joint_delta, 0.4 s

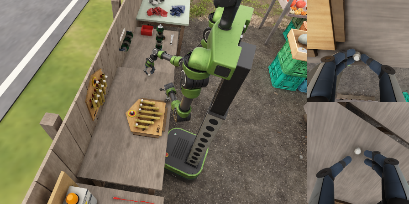R joints 20 20 60 41 -69 97, 590 -333 850, 1 0 -100, -63 -78 0, 30, tips 0 -24 146, 12 23 147, -12 23 147. L joints -55 -2 82 18 -42 151, 304 -140 817, 0 0 -100, 27 -96 0, 12, tips 0 14 144, 12 -14 146, -12 -15 146. Torso joints 773. Base. Camera -8 969 2225, 23 -57 -79, -90 -43 4

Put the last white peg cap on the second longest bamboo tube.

Rt500500500i500500500m500500500 L500493535492474512488t500481492i500514495m500515494 B500500500
